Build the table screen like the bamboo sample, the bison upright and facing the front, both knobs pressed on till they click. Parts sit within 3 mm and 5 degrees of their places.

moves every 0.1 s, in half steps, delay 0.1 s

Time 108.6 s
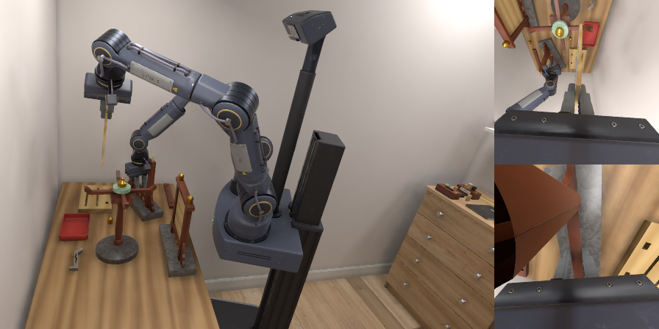C523 R424688574507599510423512438017e469570573 L416583483481586547405496468005e503549446

R501498502500500500521 L506502521491494502500
L509506541482488503500
L510512563476484505500
R501492502 L515516582474482505500
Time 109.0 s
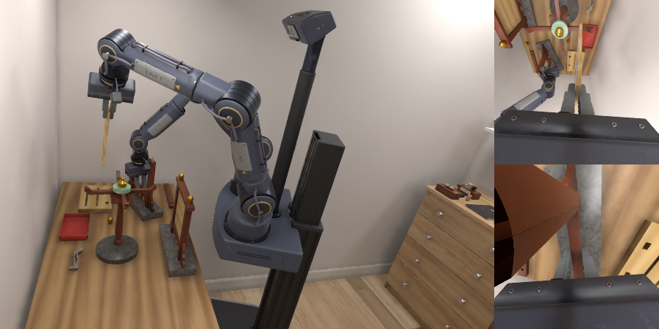C523 R423688574508599511423513438017e469570573 L416584488477590538408492463005e505547449

R500482500 L516518593476480505500
R500462497 L518518599482480503500
R499444496 L519518601488484501500
R499424496501502504500 L519518604497486500500
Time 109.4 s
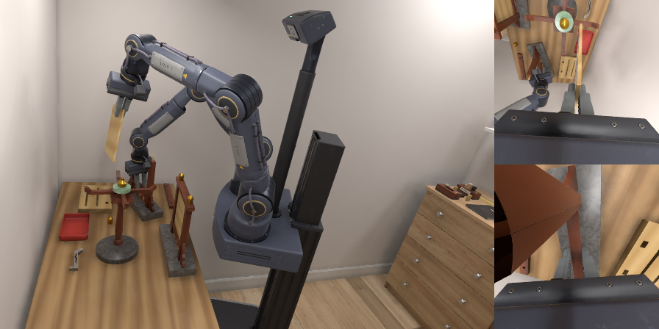C523 R423683574508599510423512438022e472566573 L419588507471594520414483452005e502545457

R502412499500504507511 L520518608503488498500
R519418511501506512500 L520518608508490497500
R535440526502508516500 L520518608512492499500
R550476542504512522500 L519518607516492498500
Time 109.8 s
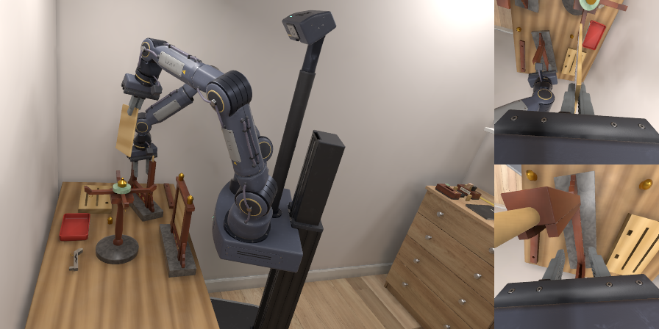C523 R424669574503599511421509440040e480558575 L422592527471594519417485446005e497546464

R560510552504516522503 L520516608519494498500
R564544554506520518500 L519516607522494499500
R562566551508520514500 L517516605520494500500
R561582549512520509500 L516520596520494500500
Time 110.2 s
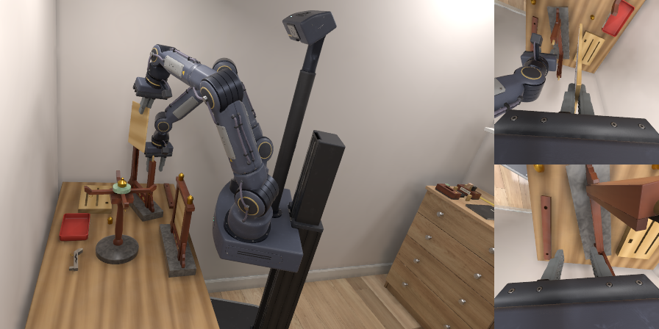C523 R435669584490599514414498449043e490550576 L425596550471591529420493440005e492547472

R556582547514522505500 L514522580517496502500
R550576542517520502500 L511526554512496503500
R542564536517518502500 L509526531508498501500
R533546527514514502500 L505522514
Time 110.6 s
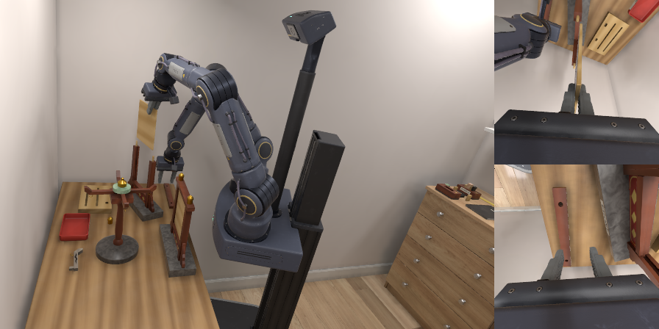C523 R447688595488596526407499463043e479561562 L428602568468587538423500437005e489548479

R521528517510508503500 L502514503
R510512507506504501500 L502506499
hold
hold
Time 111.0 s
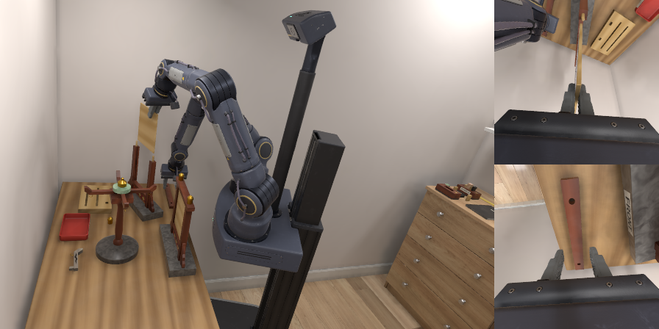C523 R451693598489594532405500468043e477566557 L428605569469587539422501437005e488549480

R502500499 L503498500
hold
L502500499
L502502499
L502504499500500503500
L502506499
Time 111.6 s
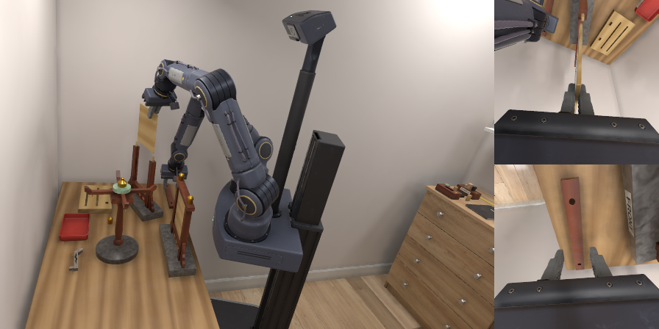C523 R451693598489594533405500468043e477566556 L428605569469587539422501437005e488549480

L502506499
L502506499
L502506499
L503506500
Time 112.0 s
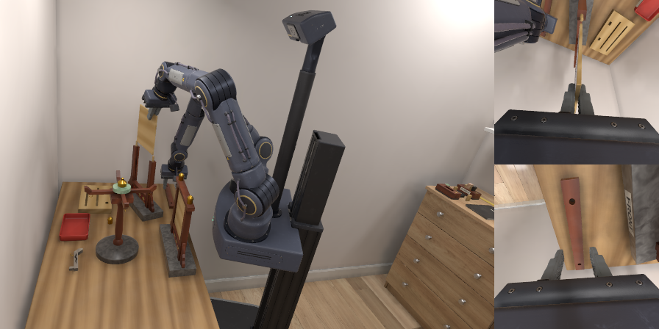C523 R451693598489594533405500468043e477566556 L428607569468586539422500437005e488549480

L503508500
L502508499
L502510499
L502510499e490506497
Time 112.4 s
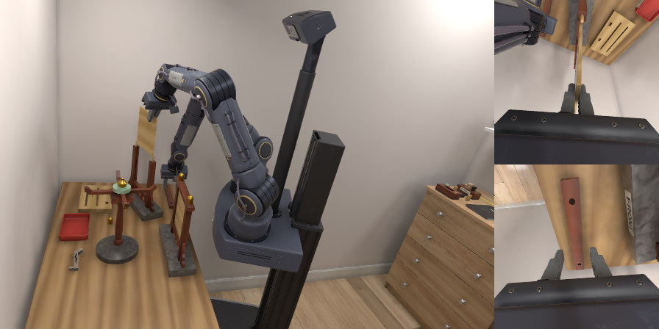C523 R451693598489594533405500468043e477566556 L428608569468586539422500437005e488549480

L504510499
L504508499
L503508500
L502510499
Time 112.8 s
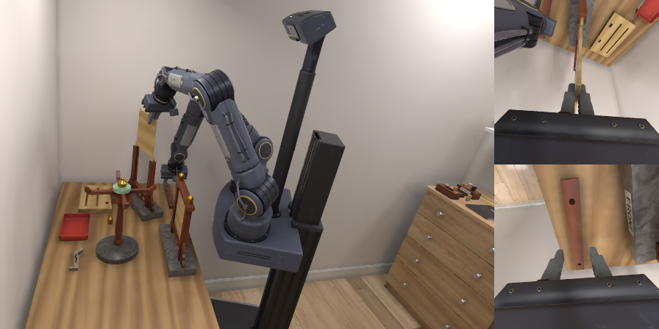C523 R451693598489594533405500468043e477566556 L428611569468586539422500437005e487549479

L502510499
L502510499
L503508500
L503508500
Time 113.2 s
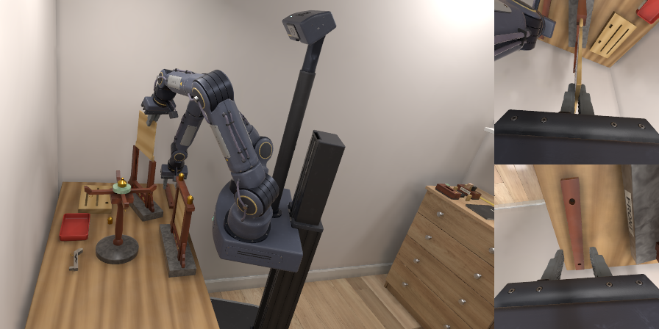C523 R451693598489594533405500468043e477566556 L428613568468586539422500437005e487550479

L503506500
L503504500
L502502499
hold
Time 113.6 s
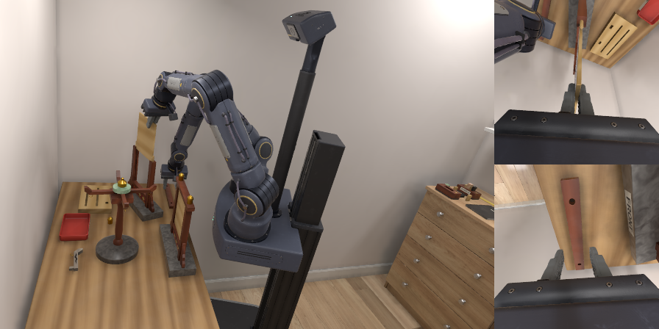C523 R451693598489594533405500468043e477566556 L428615569468586539422500437005e486550480

hold
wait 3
L504496499
hold
hold
